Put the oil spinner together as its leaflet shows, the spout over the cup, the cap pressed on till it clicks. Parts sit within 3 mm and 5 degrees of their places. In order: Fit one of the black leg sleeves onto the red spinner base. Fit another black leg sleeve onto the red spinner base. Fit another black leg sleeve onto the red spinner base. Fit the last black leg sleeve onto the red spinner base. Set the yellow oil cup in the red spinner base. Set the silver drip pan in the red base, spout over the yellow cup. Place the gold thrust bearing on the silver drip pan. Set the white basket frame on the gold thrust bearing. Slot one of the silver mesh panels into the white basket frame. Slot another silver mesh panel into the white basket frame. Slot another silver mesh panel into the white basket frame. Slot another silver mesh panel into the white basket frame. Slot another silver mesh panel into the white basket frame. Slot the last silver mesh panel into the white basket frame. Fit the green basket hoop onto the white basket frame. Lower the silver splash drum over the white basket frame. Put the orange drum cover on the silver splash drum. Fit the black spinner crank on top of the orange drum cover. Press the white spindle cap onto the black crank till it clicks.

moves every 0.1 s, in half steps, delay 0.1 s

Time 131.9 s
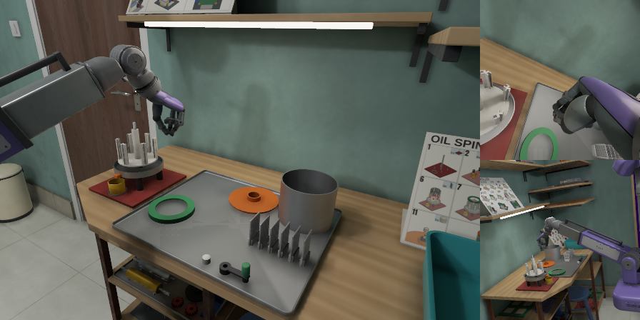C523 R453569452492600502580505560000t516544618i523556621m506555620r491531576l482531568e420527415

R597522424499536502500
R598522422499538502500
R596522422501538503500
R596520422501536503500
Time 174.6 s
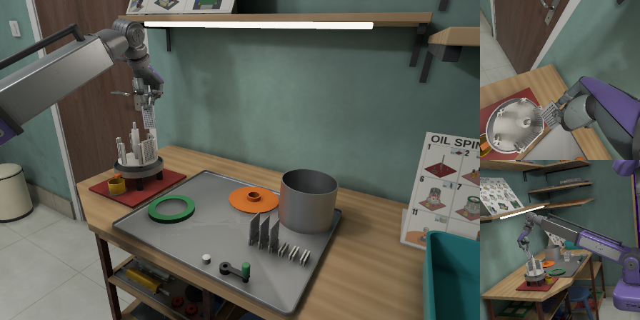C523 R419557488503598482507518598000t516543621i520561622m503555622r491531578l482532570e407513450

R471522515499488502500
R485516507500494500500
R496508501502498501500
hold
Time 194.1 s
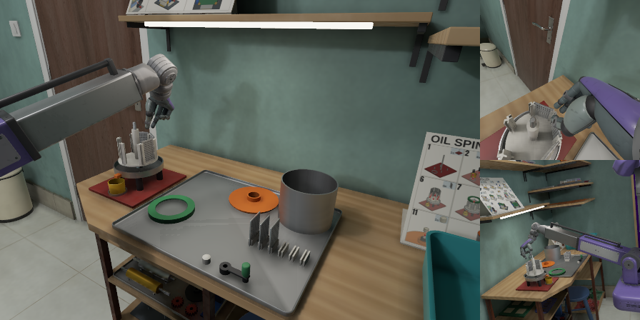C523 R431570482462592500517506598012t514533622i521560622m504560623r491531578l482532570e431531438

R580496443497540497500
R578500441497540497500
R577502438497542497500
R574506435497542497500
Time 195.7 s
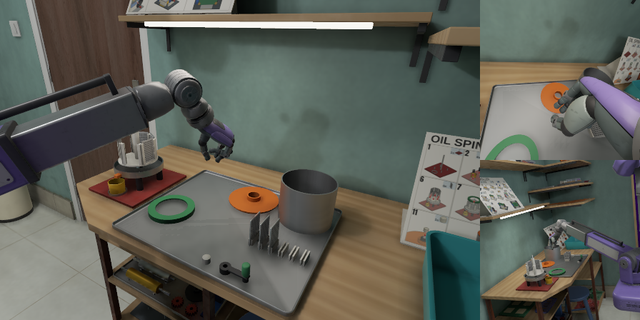C523 R486578431479594527595512530012t514533622i521560622m504560623r491531578l482532570e450536395

R562512427496540501500
R562514427496540501500
R563514429496542501500
R562514428496542501500
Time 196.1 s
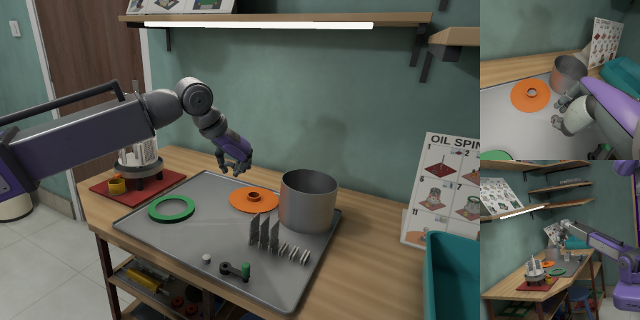C523 R500581415487595530599514499012t514533622i521560622m504560623r491531578l482532570e456538388

R562514428496542501500
R559516430497540501500
R558518432497540501500
R555522435497540501500
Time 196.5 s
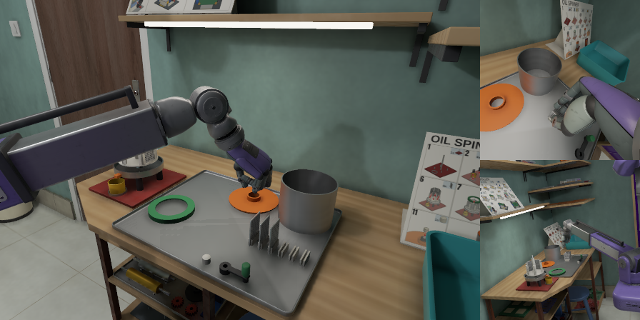C523 R511584403493595531596515475012t514533622i521560622m504560623r491531578l482532570e464540382

R551528440497536501500
R541532451497530501500
R532534465497522501500
R518528479498514499500
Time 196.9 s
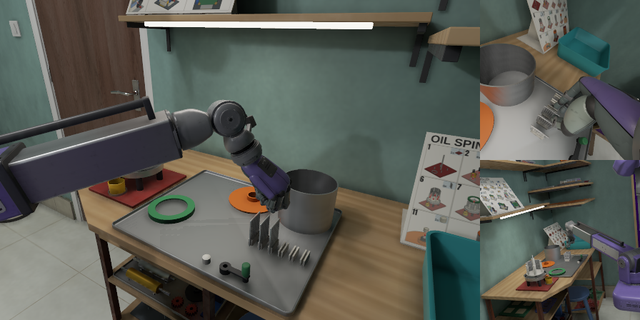C523 R521592392499595531587516454012t514533622i521560622m504560623r491531578l482532570e471545379

R508520488
R502508494
R499502497
hold
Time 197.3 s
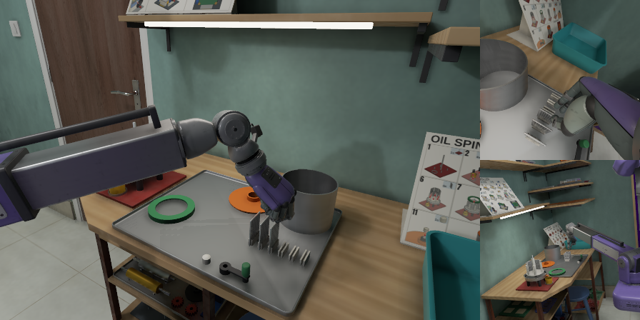C523 R521594391500595530587515453012t514533622i521560622m504560623r491531578l482532570e472547378

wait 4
R497498503
hold
hold
hold
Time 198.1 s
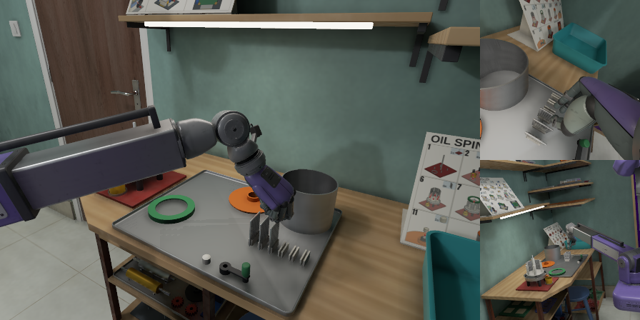C523 R521594392500595530587515453012t514533622i521560622m504560623r491531578l482532570e472547379

R500506500
R504516501500498500500
R507528505
R506536506500496500500
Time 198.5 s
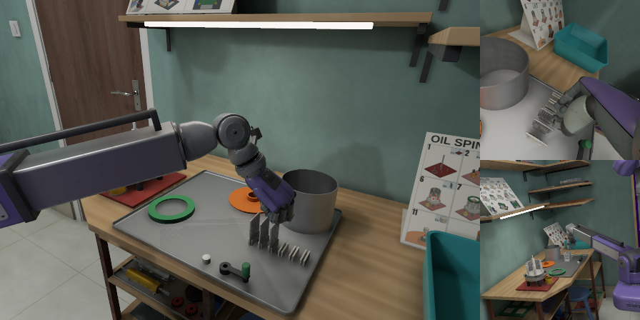C523 R522597392499595530587515454012t514533622i521560622m504560623r491531578l482532570e473550379

R506536508
R504532508
R502524505
R499512502
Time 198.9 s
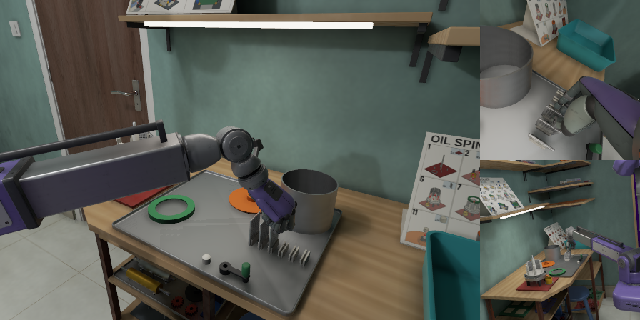C523 R523604394499595530588515455012t514533622i521560622m504560623r491531578l482532570e474556380

R500502500
hold
hold
Rt501507500i500493498m500493499
hold
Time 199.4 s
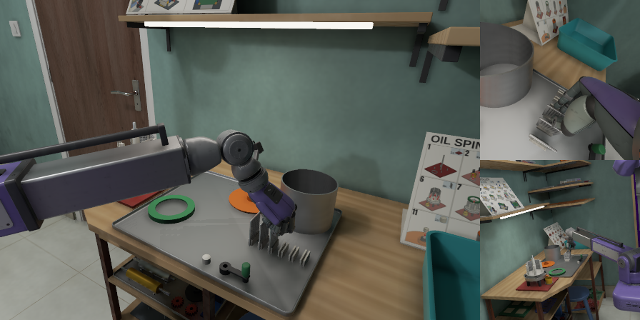C523 R523604394499595530588515455008t514535622i521559622m504558622r491531578l482532570e474556380

hold
hold
Rt500504499i500496499
Rt500505499i500493498m500497499
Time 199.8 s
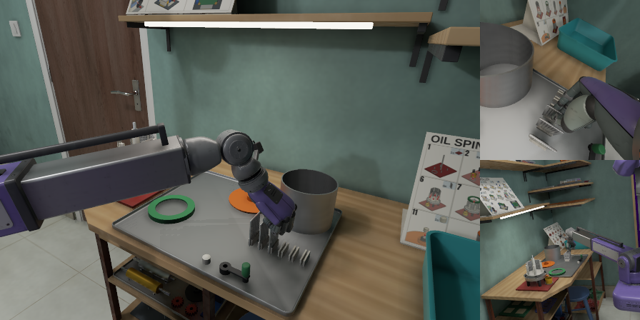C523 R523604394499595530588515455001t515538622i521554621m504554622r491531578l482532570e474556380

Rt501507498i500493498
Rt501508497i500492497m500496498
Rt501510496i500494498
Rt501511495i499497499m501497498
hold
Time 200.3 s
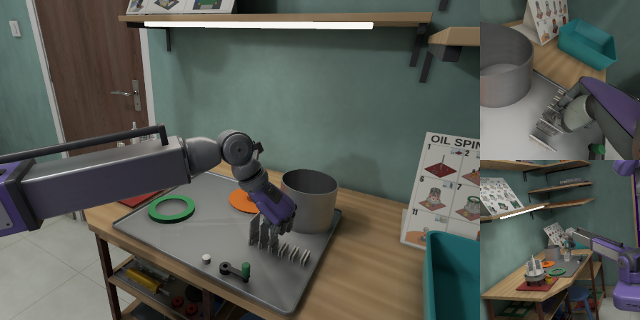C523 R523604394499595530588515455000t515539622i522552620m504553622r491531578l482532570e474556380

hold
hold
Rt499502500i500502500m499500500
Rt499503500i501504501m498500501
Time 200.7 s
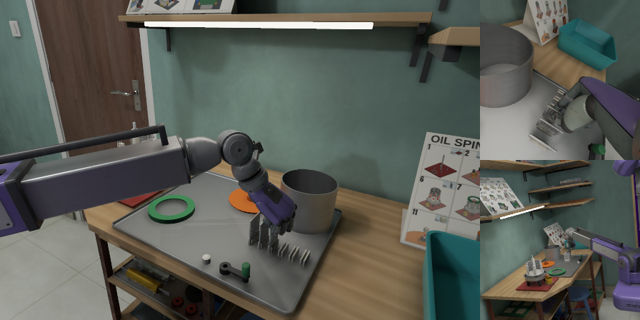C523 R523604394499595530588515455000t515539622i521553621m505554622r491531578l482532570e474556380

Rt500504500
Rt500505499i500501500m499498500
Rt501505498i500498500m501496499
Rt501505497m502495497
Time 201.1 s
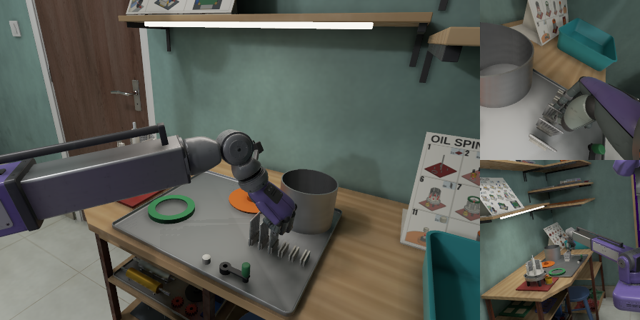C523 R523604394499595530588515455001t514540623i521556621m503555623r491531578l482532570e474556380

hold
hold
R498498499
hold
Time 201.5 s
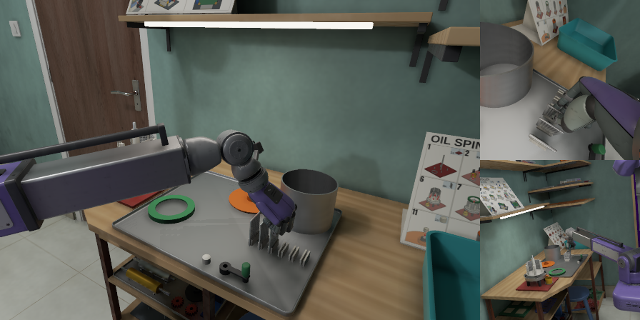C523 R523604394499595530588515455000t515540622i522555621m504554622r491531578l482532570e474556380

hold
Rt500504499i499497499m500499500
Rt501507499
Rt501509497i498497498m499498499
Rt502511496i499495498m499497498
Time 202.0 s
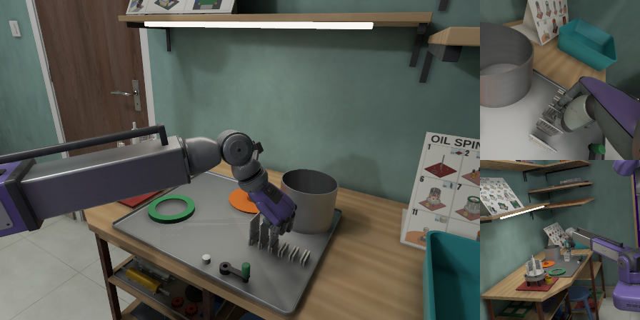C523 R523604394499595530588515455000t515540622i520555621m504555623r491531578l482532570e474556380

Rt502512495i499494498m500495497
Rt502512494i501493498m501494497
hold
hold
hold
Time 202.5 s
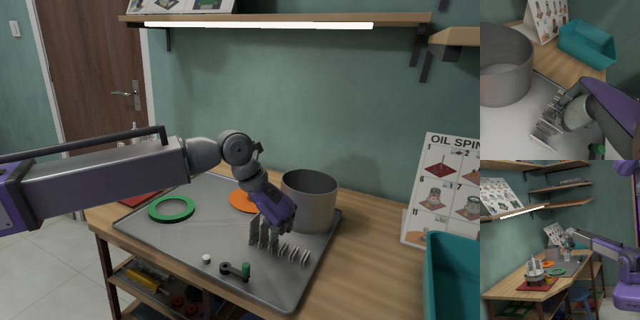C523 R523604394499595530588515455000t515541621i521554621m504554622r491531578l482532570e474556380

Rt499502500i499498500m501498500
Rt500503499i499495498
Rt500505498i499492497m501496499
Rt501508497i499492497m501496498
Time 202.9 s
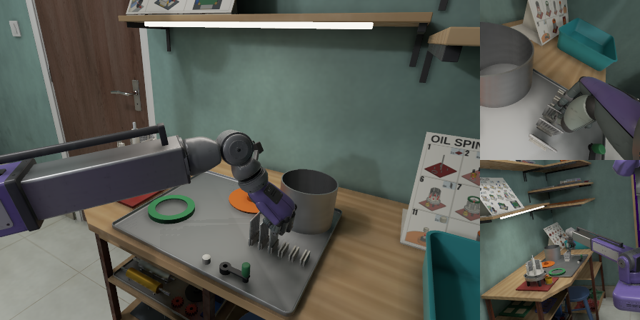C523 R523604394499595530588515455000t515539622i521553620m505554622r491531578l482532570e474556380

Rt501511496m500496498
Rt502514495i500493498m500496497
hold
hold
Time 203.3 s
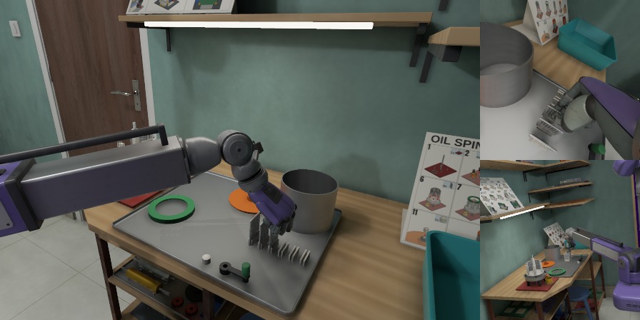C523 R523604394499595530588515455000t515540622i521553620m505553622r491531578l482532570e474556380

hold
R498492499t500505498i501502500m499500500
R498486499t500507497i501504501m498500501
R498480499t501509496i501506502m498499501
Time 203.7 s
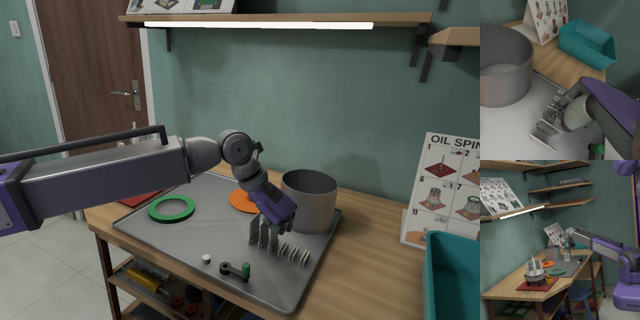C523 R523603394499595530588515455000t515540622i522555621m504555622r491531578l482532570e474556380

R498478499t501510495i500505501m499497500
R498484499t502510495m501494498
Rt502509496i499496499m503491495
hold
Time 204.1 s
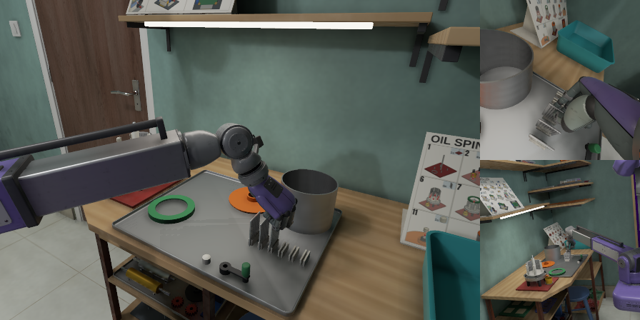C523 R523601394499595530588515455000t515543620i521559622m503557624r491531578l482532570e474553380

hold
R498496499t499497501i500496499m500495497
Rt498495501i500494498m499493496
Rt498496502i500493498m499491495
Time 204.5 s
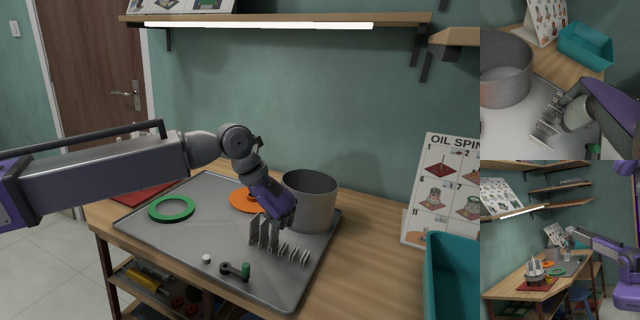C523 R523600394499595530588515455001t515539622i521555621m504554622r491531578l482532570e474553380

Rt498500500i500494498m500492495
Rt499506499i499495499m500495498
Rt501512496i499500500m501499500
hold
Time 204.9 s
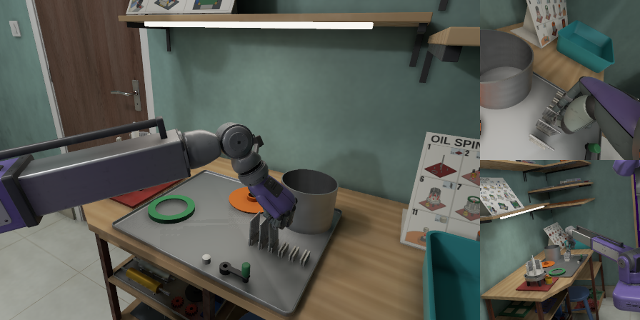C523 R523600394499595530588515455000t514537623i520552620m504551620r491531578l482532570e474553380

hold
Rt501506497i501506501m501504502
Rt501509496i502508502m501505503
Rt502511494i503509502m501505503
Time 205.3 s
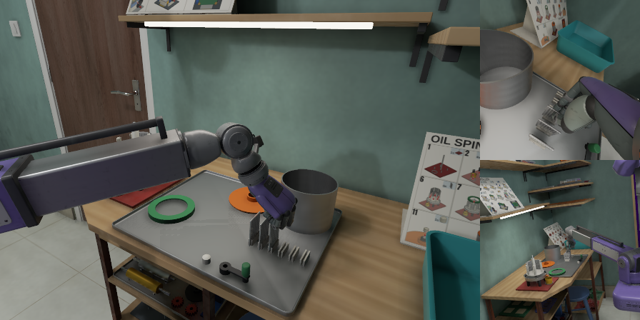C523 R523600394499595530588515455001t515541621i521558622m505556623r491531578l482532570e474553380

Rt502510495i502504501m500501501
Rt501507497i500497499m499495498
Rt500499501i498494499m499490496
Rt499493504i497491498
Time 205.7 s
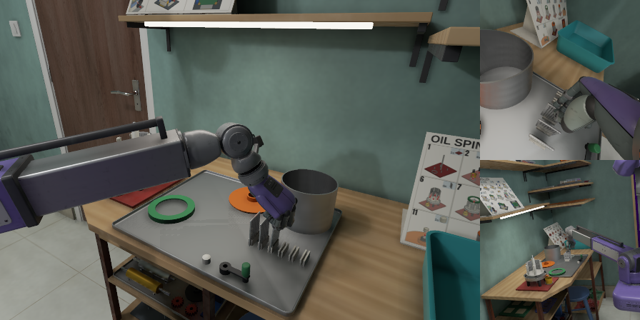C523 R523600394499595530588515455000t515544619i522560622m504558624r491531578l482532570e474553380

Rt498490504i498492498
Rt497491503i499494498
Rt498495501m500496498
Rt500502499
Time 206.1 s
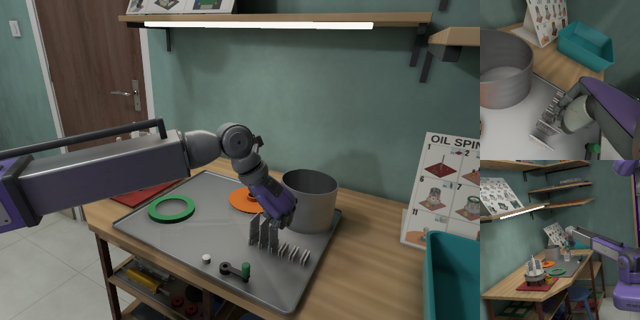C523 R523600394499595530588515455003t513533623i520551620m504550621r491531578l482532570e474553380

Rt501506498m500498499
Rt501506498m500498499
hold
Rt501503499
Rt501504498
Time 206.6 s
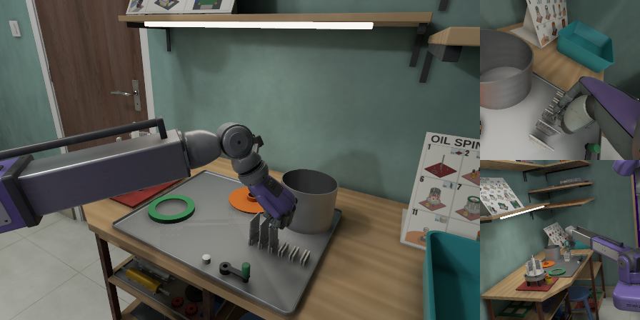C523 R523600394499595530588515455000t515540621i520551620m504549620r491531578l482532570e474553380

Rt501505498
Rt501502499
Rt500495501i500505502m499506502
Rt499494501i501507502m498511503
Ri501507502m498511503
Rm500507501
Rt500499500m502502500
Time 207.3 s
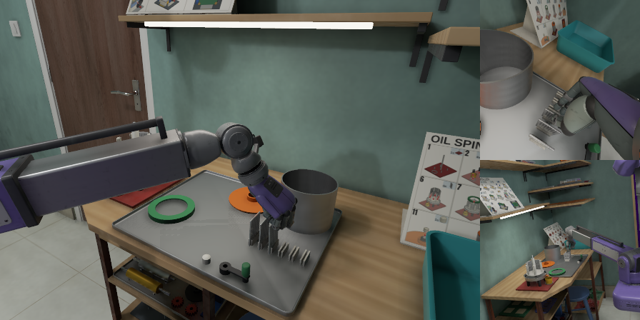C523 R523600394499595530588515455011t514534622i521559622m502561624r491531578l482532570e474553380

Ri500501500m502499499
hold
hold
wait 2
R498492499
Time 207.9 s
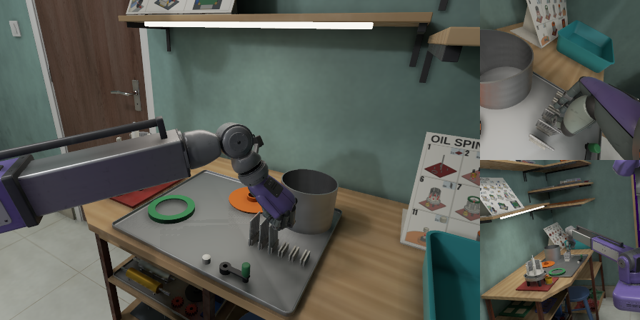C523 R523600394499595530588515455011t514534622i521560622m504560623r491531578l482532570e474553380

R499484497
R499480497
R499484496
R498502495500498500500
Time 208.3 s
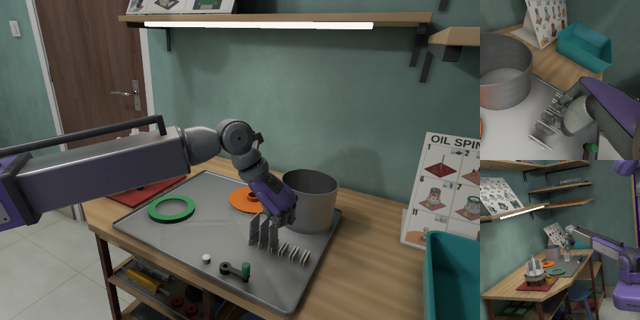C523 R523598393499595530588515455011t514534622i521560622m504560623r491531578l482532570e474551380

R498520495
R500528500
R501528504
R501520504
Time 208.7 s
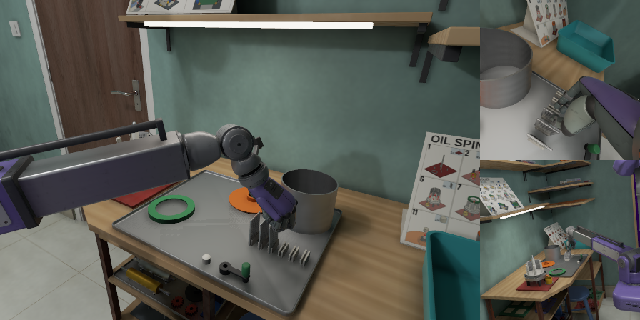C523 R523602394499595530588515455011t514534622i521560622m504560623r491531578l482532570e474555380

R499510502
R500502500
hold
hold
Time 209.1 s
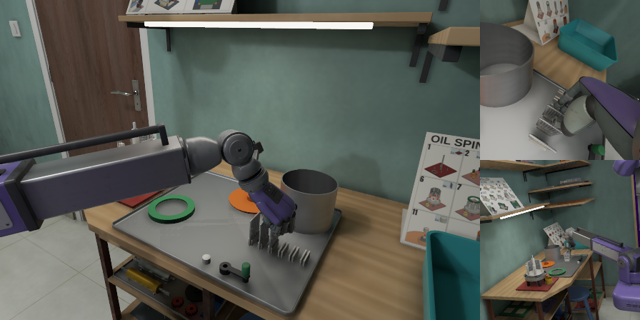C523 R523604394499595530588515455011t514534622i521560622m504560623r491531578l482532570e474556380

hold
Rt501506500i500494498m500493499
hold
hold
hold
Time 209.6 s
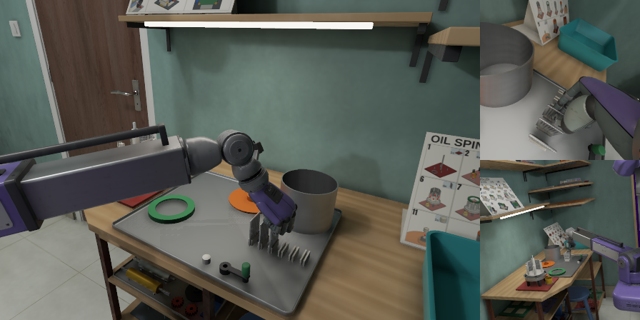C523 R523604394499595530588515455001t515538622i521555621m504554622r491531578l482532570e474556380

Rt500504500i499493498m501498500
Rt500506499m501498499
Rt501507499i500493498m501497499
Rt501509498i500493498
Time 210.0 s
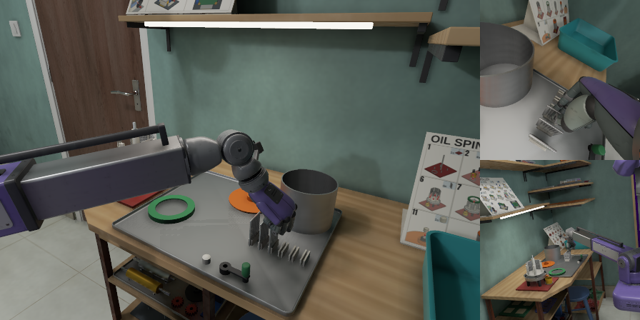C523 R523604394499595530588515455000t514538623i521552620m505553622r491531578l482532570e474556380

Rt501510496i500492497m500498498
Rt502511495i500493498m499498498
hold
hold
Rt500502499i499502501m500500501
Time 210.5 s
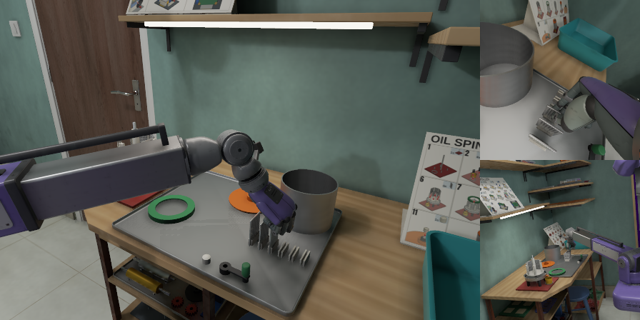C523 R523604394499595530588515455000t515539623i522552620m504553621r491531578l482532570e474556380

Rt500503499i498504501
Rt500505498i498507502m501500502
Rt500506497i497507501
Rt500507497i499501500m501498500
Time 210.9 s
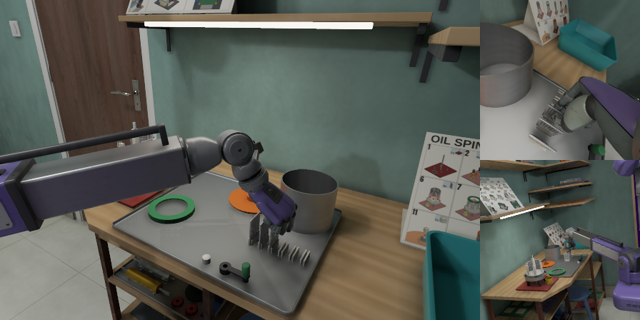C523 R523604394499595530588515455002t515540621i519560622m505555624r491531578l482532570e474556380

Ri501496499m501496497
hold
hold
hold
Rt500502500i501495499m498496498
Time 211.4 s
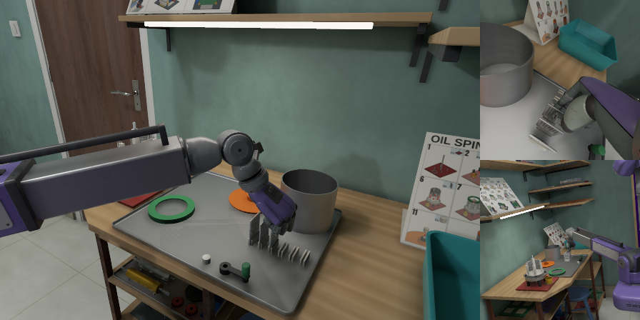C523 R523604394499595530588515455000t515541621i521556621m506555623r491531578l482532570e474556380

Rt500503500i501492498m498495497
Rt500505499i500490497m499493496
Rt500508498m500493496
Rt501512496m500495498
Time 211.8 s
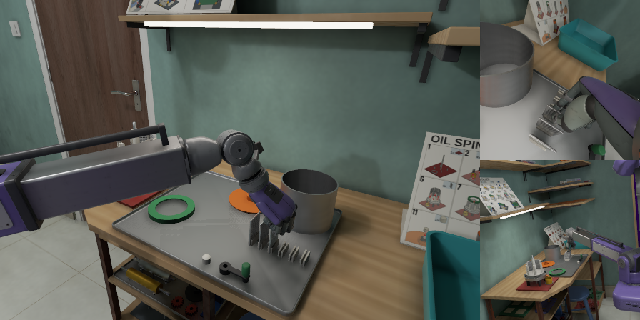C523 R523604394499595530588515455000t514538623i522551620m503552620r491531578l482532570e474556380

Rt502516494i499497499
hold
hold
hold
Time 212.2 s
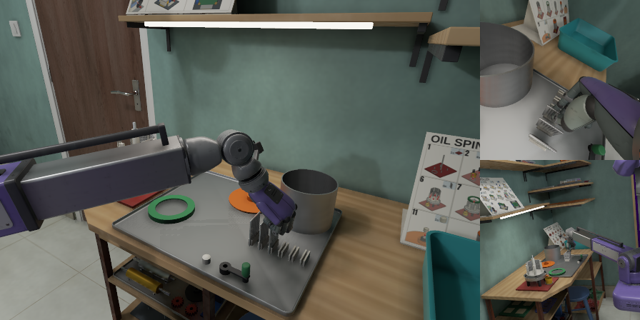C523 R523604394499595530588515455000t515539623i521552620m503552621r491531578l482532570e474556380

Rt500506497i500502501m502503502
Rt501508495i500504501m502504502
Rt502510494i500506502m502504502
Rt502511494i500505501m502500500
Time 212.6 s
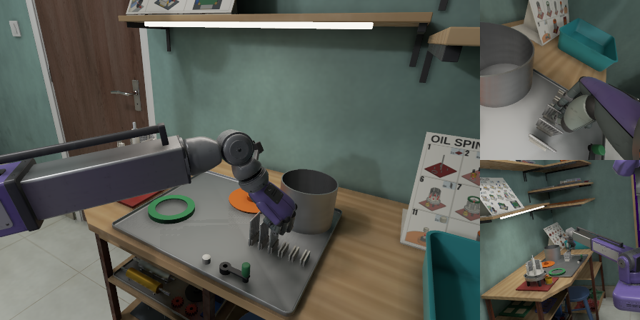C523 R523604394499595530588515455000t515542620i521558622m505557624r491531578l482532570e474556380

Ri500502500m501496498
Rt501509497i500496499m500492496
hold
hold
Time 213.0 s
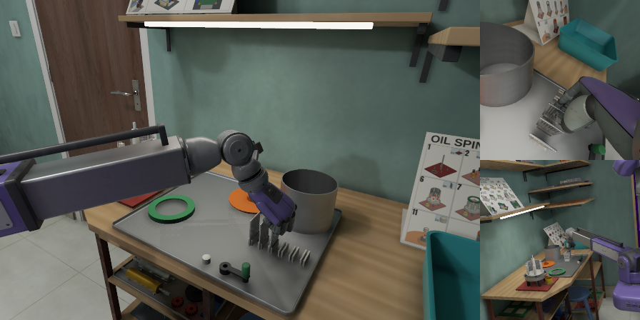C523 R523604394499595530588515455000t515543620i521558622m505557623r491531578l482532570e474556380

Rt499499502i499492498
Rt499498503i499490497
Ri499489496
Rt500504499i500491496
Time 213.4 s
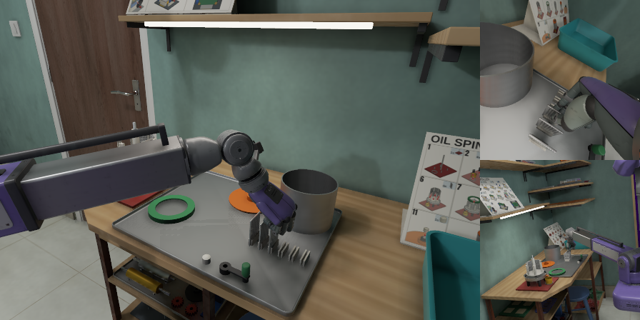C523 R523604394499595530588515455000t514537624i520551620m505552621r491531578l482532570e474556380

Rt502510496i500495498m500497498
R498494499t503515492i501499500
R498490499
R498482499t501506497i500504501
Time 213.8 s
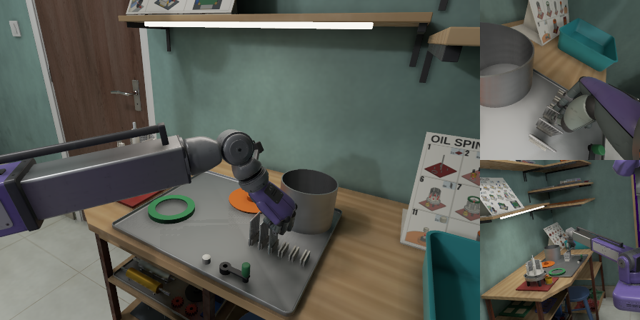C523 R523603394499595530588515455000t515538622i522552620m505552620r491531578l482532570e474556380

R498478499t501509496i498504501
R498480499t502512496i497504501
Rt502515495i499501500
Rt503517494i501498499
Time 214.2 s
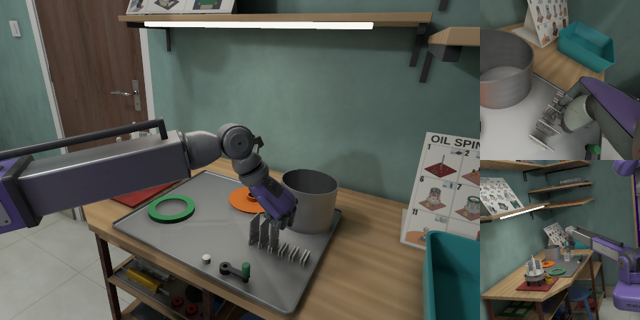C523 R523600394499595530588515456000t515541622i520556621m505554621r491531578l482532570e474553380

Rt503517494
hold
R500496500
R500490500
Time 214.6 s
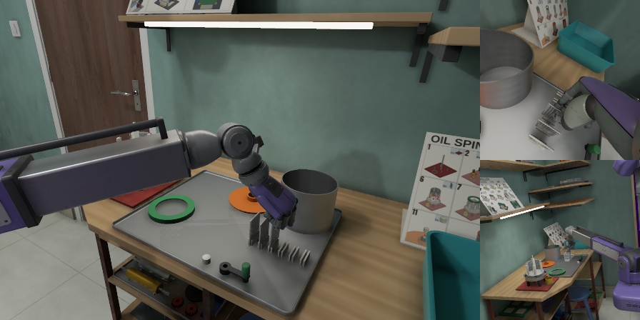C523 R523600394499595530588515456000t516543622i521557621m506555622r491531578l482532570e474553380

R498478499
R496454499
R496430501t499498499i500493498
R492406506500498500500t498496498
